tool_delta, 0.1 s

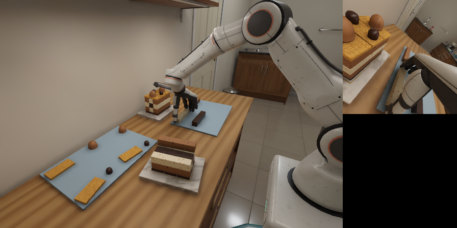R 61 473 890, 1 100 0, 49 -1 87, 136, tips 22 -18 173, 30 149 176, 6 146 178, -18 143 172, -39 141 149. Base. Camera 509, 0 47 88, 100 1 0

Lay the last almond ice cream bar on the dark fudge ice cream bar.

R500500499500500500493t499503501i500499500m500495501r500500500l500502500 B500500500
